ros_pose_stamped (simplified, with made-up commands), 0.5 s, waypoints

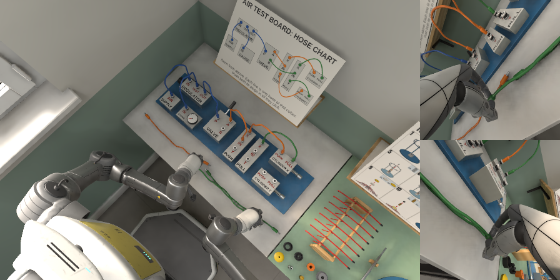R 422 -262 759, -2 -43 -90, 99 -16 5, 0, tips 19 45 122, 18 69 123, 7 48 68, -11 46 60. L 463 106 761, 6 39 -92, -100 6 -4, 0, tips 18 -43 122, 18 -66 124, 7 -49 68, -11 -46 60. Base. Camera 329 -218 2036, 20 24 -95, 61 -79 -7
right_pose: {position: {x: 0.4225, y: -0.2619, z: 0.7590}, orientation: {x: 0.745, y: 0.629, z: -0.150, w: 0.162}}
right_gripper: {position: 0.0000}
right_thumb: {thumb_x: 0.0188, thumb_y: 0.0453, thumb_z: 0.1219}
right_index: {index_x: 0.0181, index_y: 0.0689, index_z: 0.1230}
right_middle: {middle_x: 0.0071, middle_y: 0.0478, middle_z: 0.0682}
right_ring: {ring_x: -0.0111, ring_y: 0.0458, ring_z: 0.0605}
left_pose: {position: {x: 0.4630, y: 0.1064, z: 0.7608}, orientation: {x: -0.676, y: 0.709, z: 0.122, w: 0.159}}
left_gripper: {position: 0.0000}
left_thumb: {thumb_x: 0.0184, thumb_y: -0.0431, thumb_z: 0.1222}
left_index: {index_x: 0.0183, index_y: -0.0665, index_z: 0.1235}
left_middle: {middle_x: 0.0067, middle_y: -0.0486, middle_z: 0.0677}
left_ring: {ring_x: -0.0107, ring_y: -0.0463, ring_z: 0.0603}
base: {forward: 0.0000, left: 0.0000, turn_left: 0.000}

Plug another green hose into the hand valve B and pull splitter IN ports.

right_pose: {position: {x: 0.4419, y: -0.2458, z: 0.8071}, orientation: {x: 0.809, y: 0.575, z: -0.027, w: 0.114}}
right_thumb: {thumb_x: 0.0189, thumb_y: 0.0509, thumb_z: 0.1193}
right_index: {index_x: 0.0191, index_y: 0.0630, index_z: 0.1212}
right_middle: {middle_x: 0.0071, middle_y: 0.0484, middle_z: 0.0677}
right_ring: {ring_x: -0.0111, ring_y: 0.0455, ring_z: 0.0608}
left_pose: {position: {x: 0.4861, y: 0.1137, z: 0.8124}, orientation: {x: -0.728, y: 0.677, z: 0.003, w: 0.105}}
left_gripper: {position: 0.0005}
left_thumb: {thumb_x: 0.0184, thumb_y: -0.0480, thumb_z: 0.1202}
left_index: {index_x: 0.0193, index_y: -0.0600, index_z: 0.1212}
left_ring: {ring_x: -0.0106, ring_y: -0.0462, ring_z: 0.0604}
